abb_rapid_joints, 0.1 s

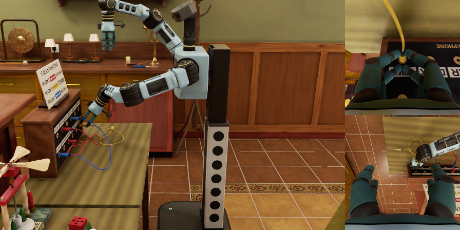R joints 143 6 -122 59 146 -102 -47, 468 -54 479, 0 0 -100, 0 100 0, 112, tips 19 -66 131, 19 66 131, -19 66 131, -19 -66 131. L joints 73 24 -92 89 37 -68 -14, 597 53 96, 62 -1 -79, 2 100 0, 4, tips 20 10 130, 19 -11 130, -19 -8 129, -19 6 129. Torso joints 713. Base. Camera 165 1859 749, -2 -95 -32, -100 2 1
T_ROB_R: MoveAbsJ [143.4,6.3,-121.7,58.9,145.5,-102.1,-47.1], vmax, fine, tool0;
T_ROB_R: g_MoveTo 111.7;
T_ROB_R: Set_thumb [18.6,-65.8,131.2];
T_ROB_R: Set_index [18.6,65.7,131.2];
T_ROB_R: Set_middle [-18.6,65.7,131.2];
T_ROB_R: Set_ring [-18.6,-65.7,131.2];
T_ROB_L: MoveAbsJ [72.9,23.6,-91.9,88.9,37.2,-68.1,-14.0], vmax, fine, tool0;
T_ROB_L: g_MoveTo 4.3;
T_ROB_L: Set_thumb [19.9,10.0,130.3];
T_ROB_L: Set_index [18.6,-10.5,129.7];
T_ROB_L: Set_middle [-18.6,-7.6,129.2];
T_ROB_L: Set_ring [-18.6,6.0,128.8];
Set_torso [712.7];
Set_base [0.0,0.0,0.0];

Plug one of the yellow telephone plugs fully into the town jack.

T_ROB_R: MoveAbsJ [143.1,6.0,-121.8,58.2,145.4,-102.3,-47.3], vmax, fine, tool0;
T_ROB_L: MoveAbsJ [72.7,23.8,-92.1,89.2,35.8,-67.9,-13.2], vmax, fine, tool0;
T_ROB_L: g_MoveTo 0.0;
T_ROB_L: Set_thumb [19.4,8.0,129.8];
T_ROB_L: Set_index [18.6,-7.0,129.2];
T_ROB_L: Set_middle [-18.6,-5.5,128.5];
T_ROB_L: Set_ring [-18.6,5.0,128.3];
